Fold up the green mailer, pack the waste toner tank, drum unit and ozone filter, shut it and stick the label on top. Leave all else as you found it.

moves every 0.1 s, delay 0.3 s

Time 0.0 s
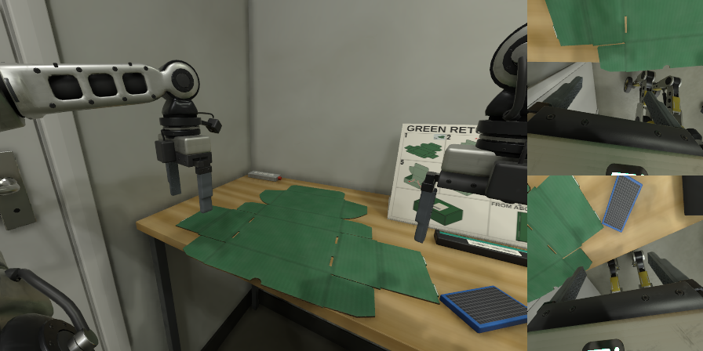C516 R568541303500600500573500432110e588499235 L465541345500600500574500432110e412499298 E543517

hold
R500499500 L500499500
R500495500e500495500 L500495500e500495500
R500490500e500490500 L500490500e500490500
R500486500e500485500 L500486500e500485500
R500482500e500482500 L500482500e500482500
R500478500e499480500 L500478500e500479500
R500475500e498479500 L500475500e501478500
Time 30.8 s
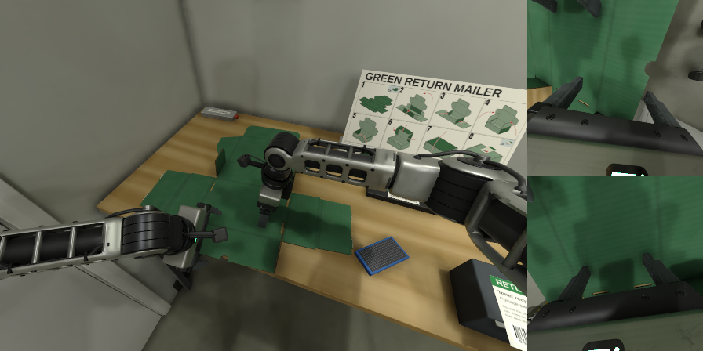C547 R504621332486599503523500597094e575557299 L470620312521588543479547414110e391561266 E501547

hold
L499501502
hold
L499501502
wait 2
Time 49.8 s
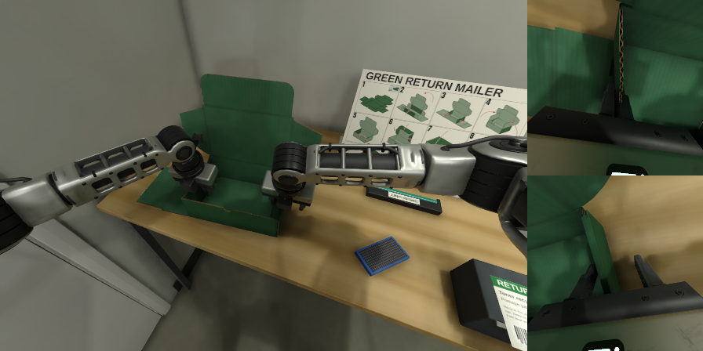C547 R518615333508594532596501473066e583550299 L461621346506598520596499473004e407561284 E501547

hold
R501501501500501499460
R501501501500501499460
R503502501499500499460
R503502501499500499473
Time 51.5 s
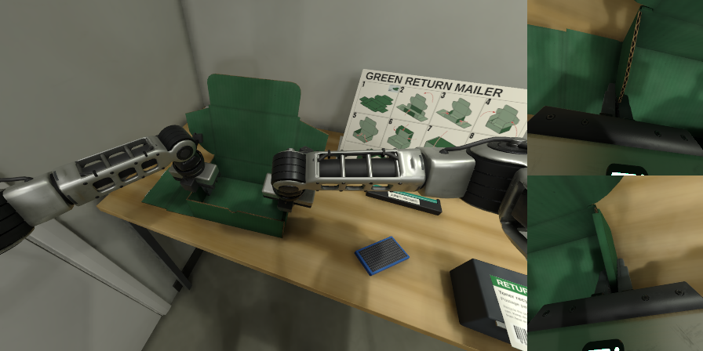C547 R519615334510592537596500474009e583550299 L461620346506598520596500473003e407561284 E501547

R499527501
R499526500
R499523500
hold
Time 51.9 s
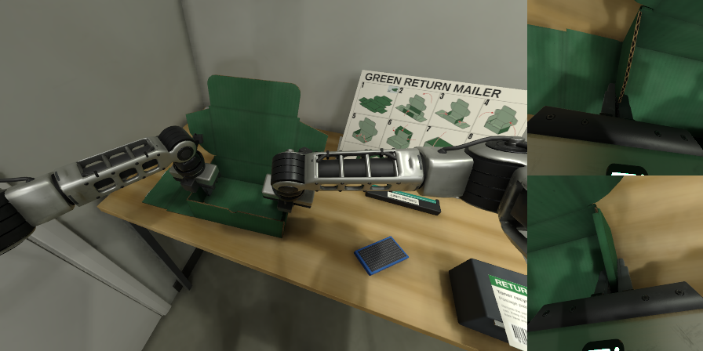C547 R519616335510592537597500474010e582550300 L460621347505598520596500473003e407562285 E501547

hold
R499518500498502500510
R499518500498502500507
R499515501
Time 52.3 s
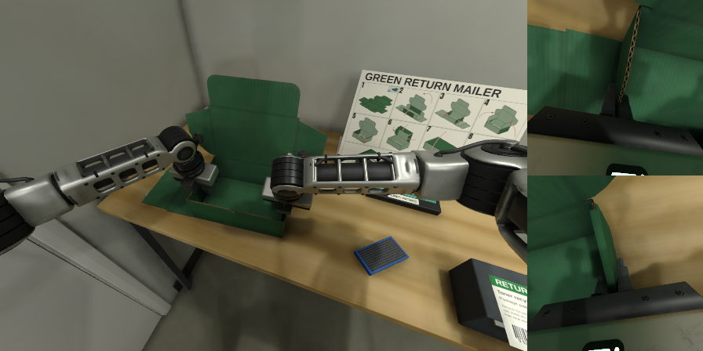C547 R519618335510592537597500474010e582551299 L460621347506598520596500473003e407562285 E501547

hold
hold
hold
R501506501501502499484 L498484501500499500540
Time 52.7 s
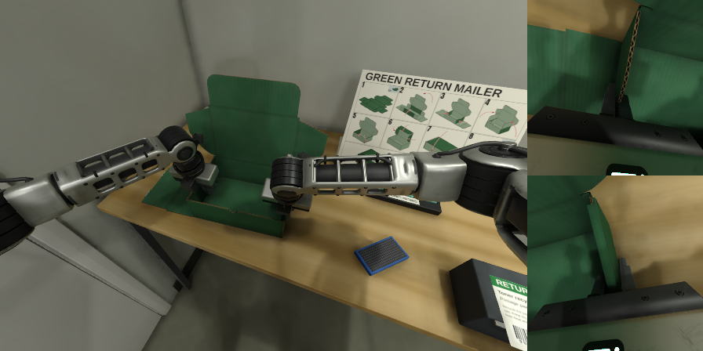C547 R518620334509593535597500474016e581552299 L461621346506598520596500473003e407561285 E501547

R502501500 L500460501500497500540
R511498500502501501500 L511441500501497501540e501477514
R521497500503500504500 L519440497500499502522
R529497500503499505500 L509456499495500496500
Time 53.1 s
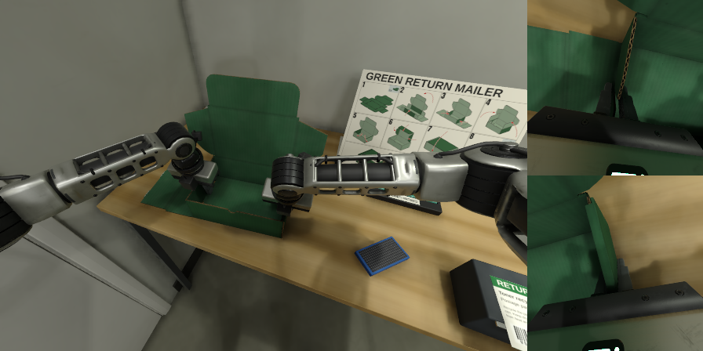C547 R519619333509593535596501473010e582551298 L460615346505598520597501475029e407560284 E501547

R533499499502499505500e537492482 L492477502490500488500
R535500498501498505500e539490478 L485491504489500486500
R538499499501498506500e539491474 L488496503490500487500
R541500499501499506500e537492471 L492504503492499490500
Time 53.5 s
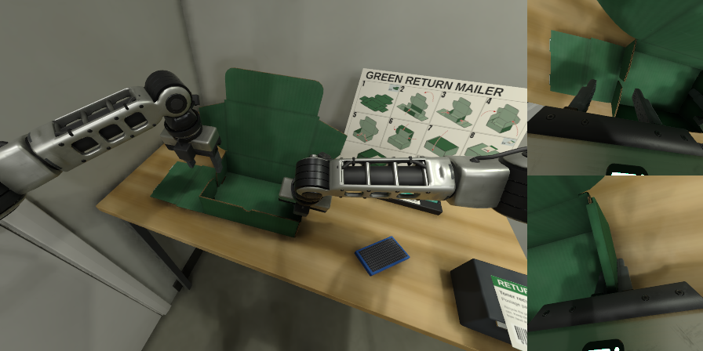C547 R529618333504593538596507474009e592550294 L464593346508598516597496477065e407551289 E501547

R540500499501499505500e535491469 L493511503494499492500
R537500498501498505500e529491470 L490513504494499492500
R535501498501499504500e524490473 L486514504494499492500
R530502499501499503500 L480519504494499491500
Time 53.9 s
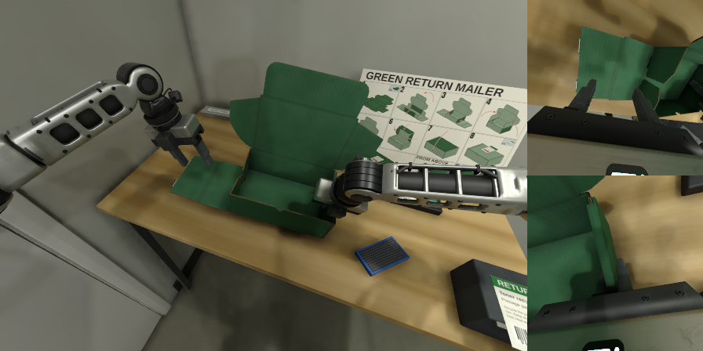C547 R546618333495592539596515477009e609546283 L459593347526596503595475479065e404551287 E501547

R524502500 L475522505494500490500
R513502500500500500500 L483516503496500493500
R504501500 L495505501
hold
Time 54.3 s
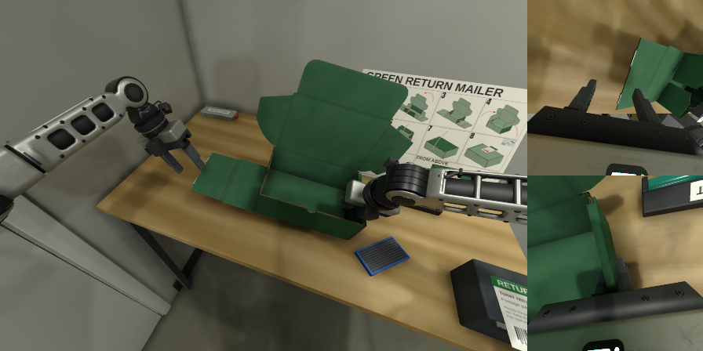C547 R561619333489591540596520479009e620542272 L452600349539592494590460483065e404554285 E501547

hold
L506508499
L511516498
L514519497
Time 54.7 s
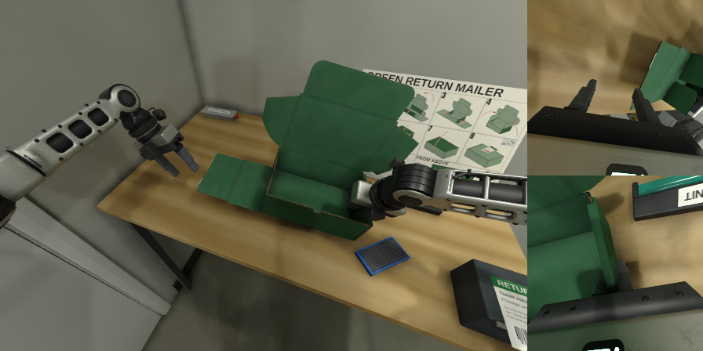C547 R563619332490591540596520479009e622542270 L449603349543590492588456484065e404555285 E501547

L513515498
L510503498500500499500
L509491498500500497500
R498500501501500499500 L511488498499500493500
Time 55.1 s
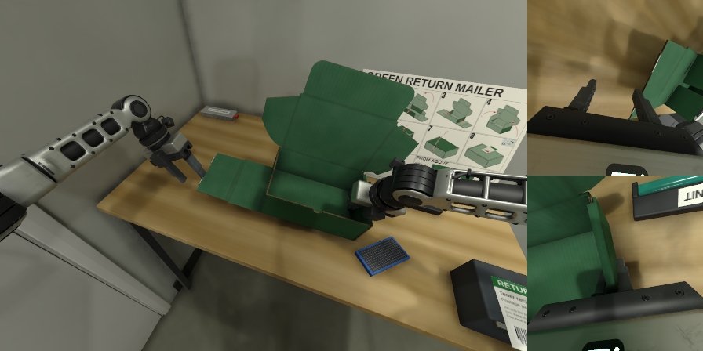C547 R563619332490591540596520479009e622542270 L454609348543590492589456484065e406558285 E501547

R497500501500500496500 L513490498498500489500
R496501501500500495500 L515493497497500487500
R496500501500499495500 L517495497497500486500
R497501501500500493500 L521494496498500488500
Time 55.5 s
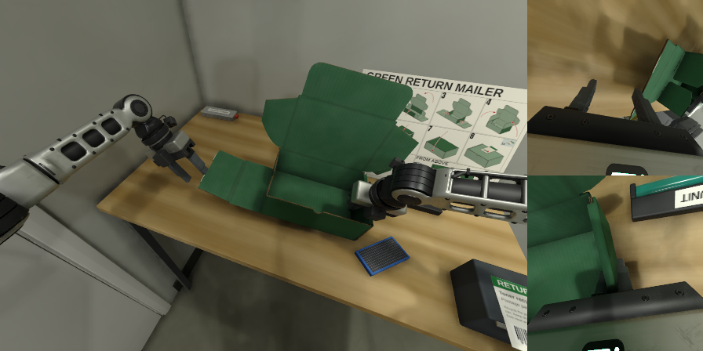C547 R564619332493592539596516479009e621542270 L457606348549587492585450485064e406559285 E501547

R497501501500500493500 L524493495498500491500
R498504501500500494500 L528492495499500493500
R498507501500500495500 L530491495499500494500
R498507501501500497500 L530489494e506500504
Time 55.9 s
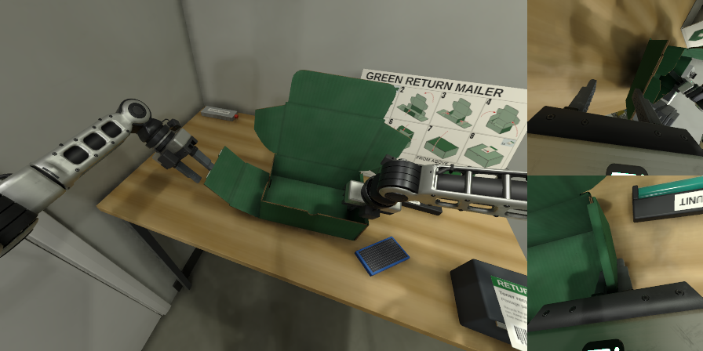C547 R563619332502593537598506479009e618542274 L465603346565575489574434487065e407562284 E501547

L530487495
L530487495
L530490495
L530493495
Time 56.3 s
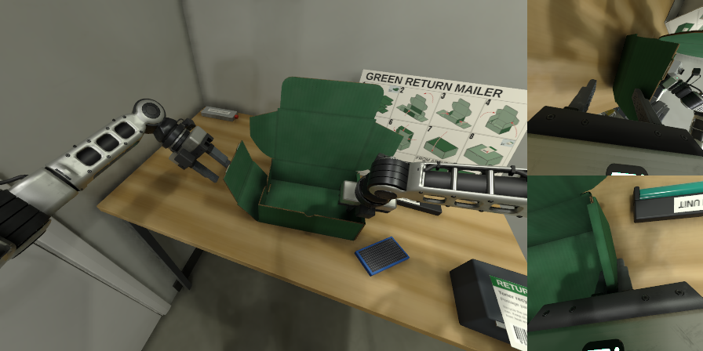C547 R563620333508593535598500479009e616543278 L478599344570571488569429488065e410564285 E501547

L529497495
L527500496
L523503497
L520507497500500503500
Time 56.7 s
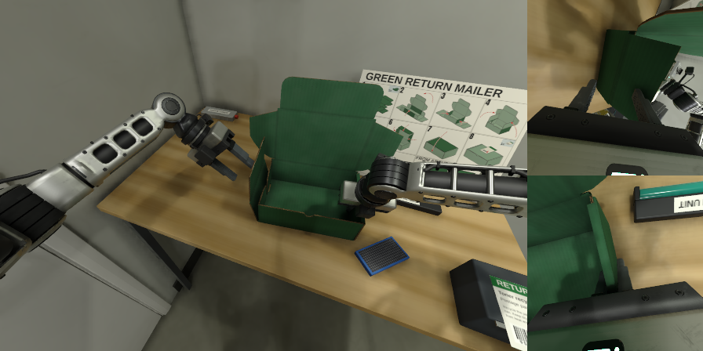C547 R563620333508593535598500479009e616543278 L492595342570571488570429488065e415564288 E501547

L518510497501500506500
L515511498502500510500
L512513499503500514500
L508513499503500517500
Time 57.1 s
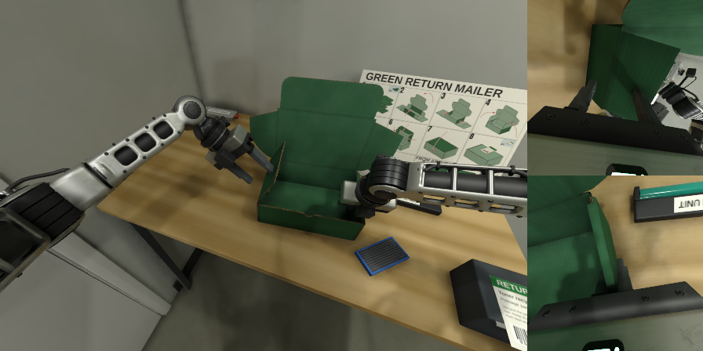C547 R563620333508593535598500479009e616543278 L502596340567573488572431487065e420565290 E501547

L504511500503500518500
L502510501504500519500
L501511501504500519500
L501512501503500517500e518488510
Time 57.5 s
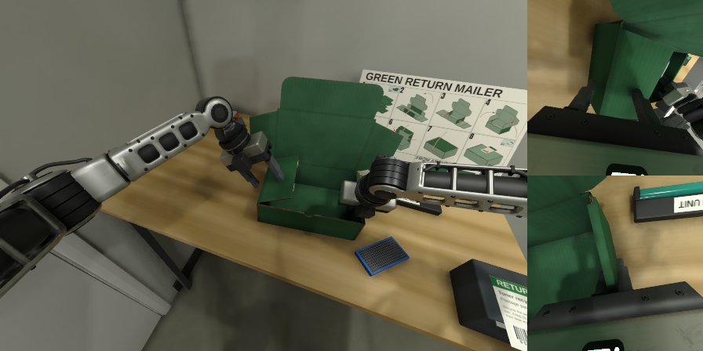C547 R563620333508593535598500479009e616543278 L506601339550586491585449485065e426563294 E501547

L501513500502500515500
L500513501502500514500
L498513501503500513500
L495513501502500511500
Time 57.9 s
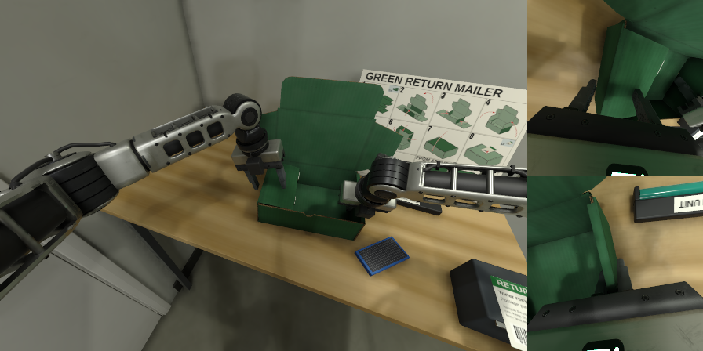C547 R563619333508593535598500479009e616543278 L506605339525597496595475483065e434557299 E501547

L494513502503500509500
L494512506509499506500
L495511510515500503500
L496510511516500500500
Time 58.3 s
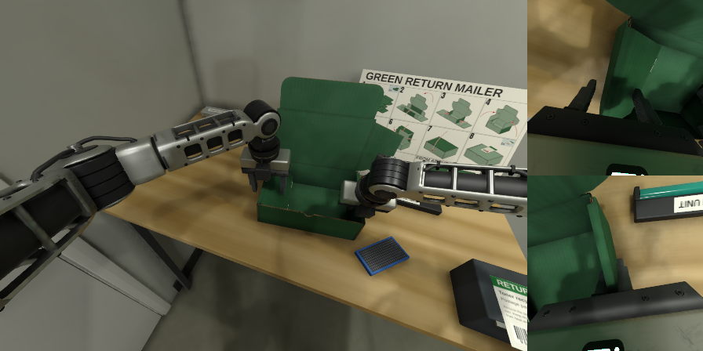C547 R563619333508593535598500479009e616543278 L505610340507600499598493482065e441555301 E501547

L498508511516499498500
L500506511516500497500
L501504510514500497500
L501502506509500498500
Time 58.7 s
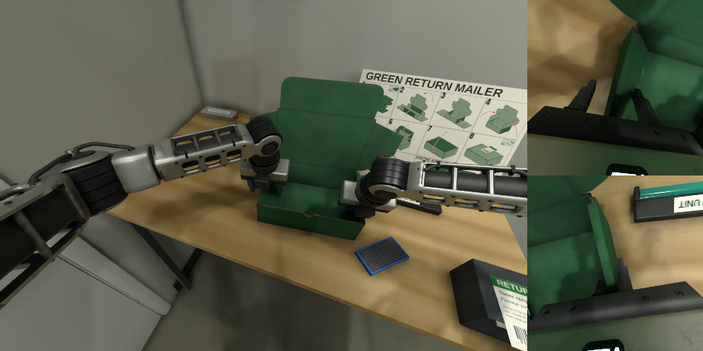C547 R563619333508593535598500479009e616543278 L504614343504598521598500482065e438557300 E501547

hold
hold
L499501501500500500460
L499501501500500500460
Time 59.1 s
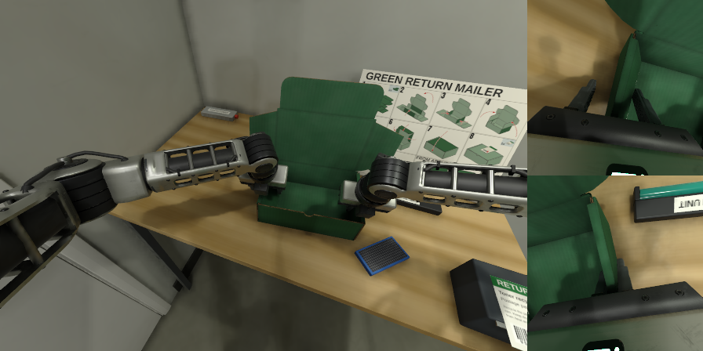C547 R563619333508593535598500479009e616543278 L504615346507593537598500482065e434559298 E501547

L499501501499500501460
L496501502500499502473
L497502501500499502500
hold
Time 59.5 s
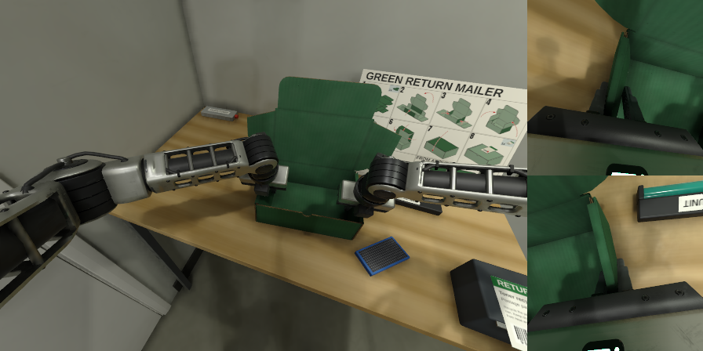C547 R562619333507593535598500479009e615543278 L505615346508592537598499482026e434559298 E501547

L500503500
hold
hold
hold
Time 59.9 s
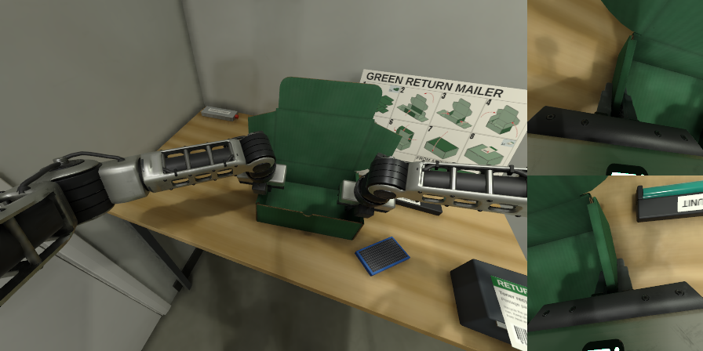C547 R562619333507593535598500479009e616543278 L503615347508592538598499482009e433559298 E501547

L503509499
L503514499
L503521499
L503527499e505508497
L503528499
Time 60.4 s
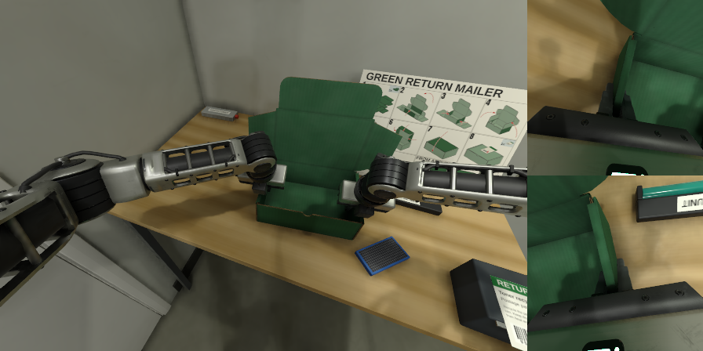C547 R562619333507593535598500479009e616543278 L503615347507592538598500481009e434559298 E501547

hold
L502522498
hold
L502521498498498500510
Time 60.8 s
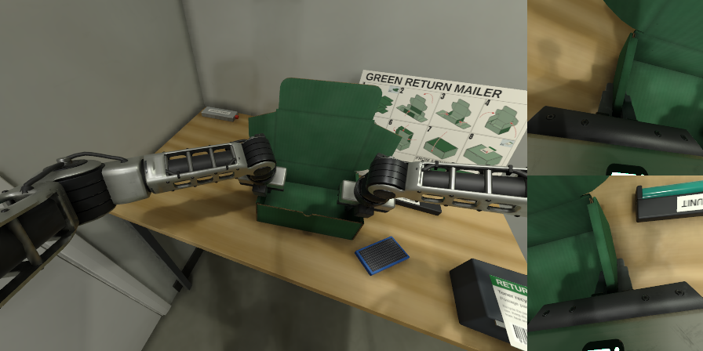C547 R562619334507593535598500479009e616543279 L504617347507592539598500481010e434560298 E501547

L502520498498498500507
L502518498
hold
hold
hold
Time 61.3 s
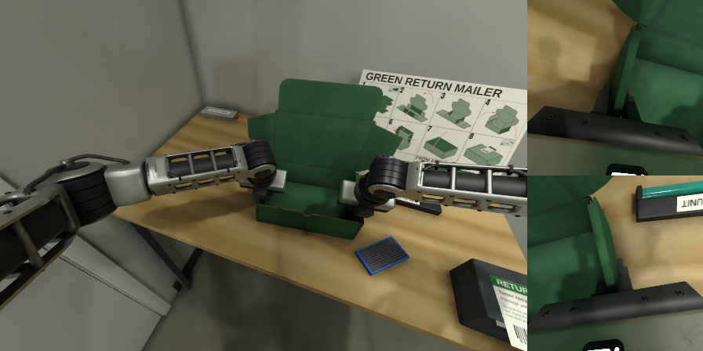C547 R562619333507593535598500479009e616543279 L504619346507593537598500481017e434560298 E501547

hold
R501503500502500499535 L501505501501499500528
R500499500 L500499500
R500495500 L500495500
R500489500 L501489500
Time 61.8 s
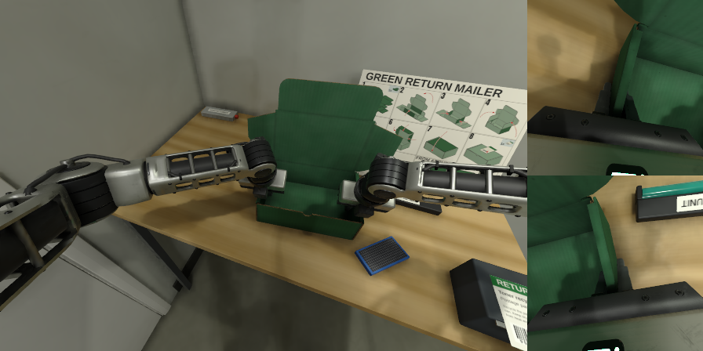C547 R562619333507593535598500479011e616543279 L504619346507593536598499482016e434560298 E501547

R500477500 L501476500
R500466500 L500465500
R500460501e505481498 L500459500
R503459499e506480496 L497460497499500501500
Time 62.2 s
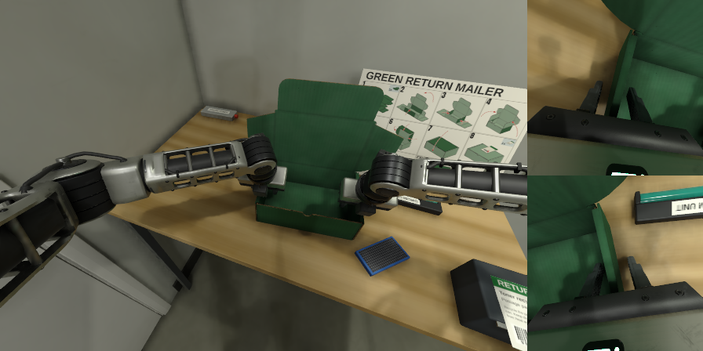C547 R562615333508593536598500479044e616542277 L504615346507593537598500483044e433559297 E501547

R516461489497499499500 L482465485496499501500e482482502
R531466478494497499500 L465473471493497501500e466486495
R544478471493497499500 L453485464492496501500
R552491468492497498500 L446497462492497501500
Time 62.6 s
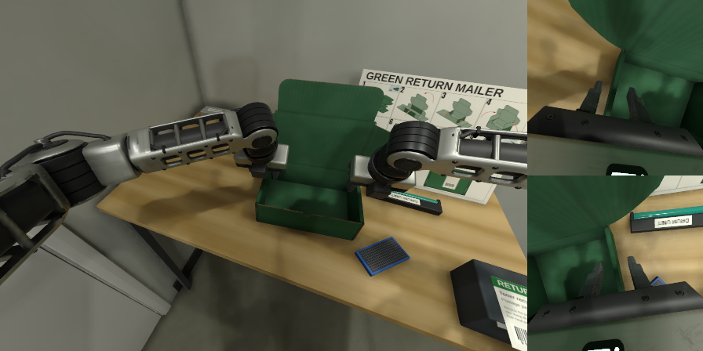C547 R563597332508593536598500479044e619535276 L502598344506593536599500483044e432552300 E501547

R556497467492497498500 L443503462492497501500
R556497467493497498500 L443504462492496501500
R556496466493497498500 L444505461492496501500
R556494466493497498500 L445507461492497501500e454489457
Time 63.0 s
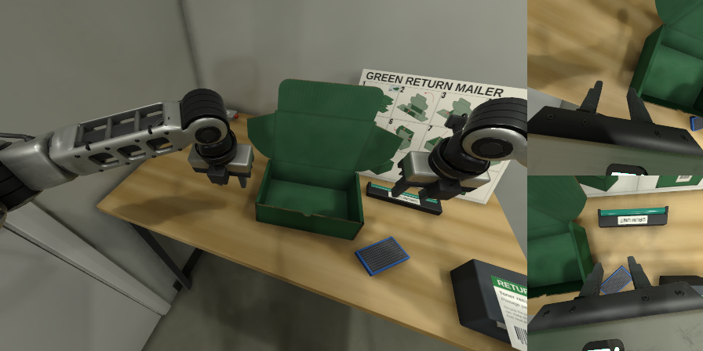C547 R584589319509596527599495484044e629529257 L481592328504596526599499488044e413549294 E501547

R554488467493497498500 L447515460492497501500
R550480468492497498500 L451524459493497501500
R544468471493497498500 L457533460494498501500
R537458473494498498500e497503478 L463540462496498500500
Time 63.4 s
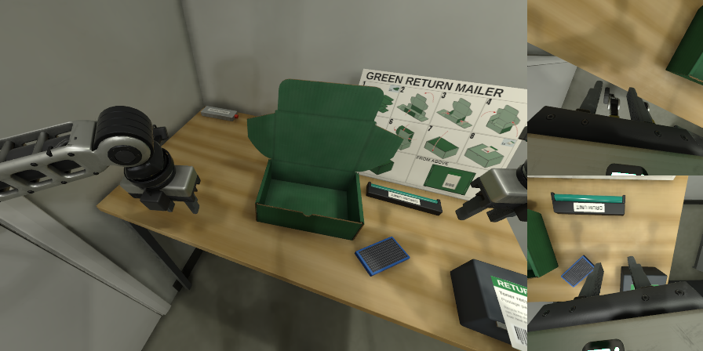C547 R609586305510598517599492490044e634528233 L457594311502599516600499493044e392546277 E501547

R529450477495498498500e498504489 L466544463496498500500
R522447481496498499500e499502499 L468542464496499501500
R514458487497499499500e500500504 L476532473498499501500
R509472492 L484522482499499500500
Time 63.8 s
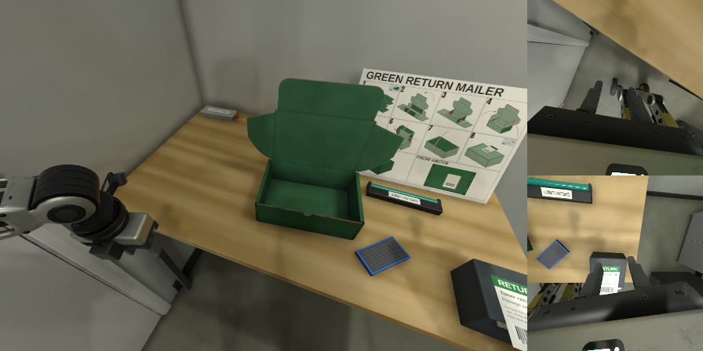C547 R627570292512599508599489495044e633527218 L439609293501600508600499497044e378541254 E501547

R507478495498500499500 L488517487499499500500
R506478495498499499500e502495506 L488516487
R506478494498499499500e500487502 L488516487498500500500e499496495
R507478493498500499500e498479498 L488517486
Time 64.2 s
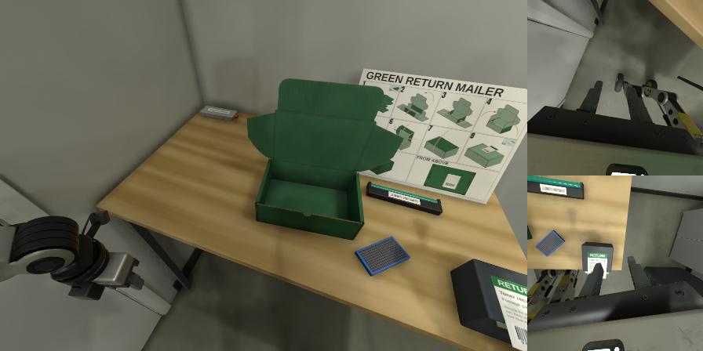C547 R633553286512599505599488497044e633528217 L429623282501600505600499498044e375538242 E501547

R507478493498500499500e497476495 L487518486499499500500
R507476493e496475494 L487518484
R507476493498499500500e495474495 L487518484498499501500
R507476493e494474496 L486518485
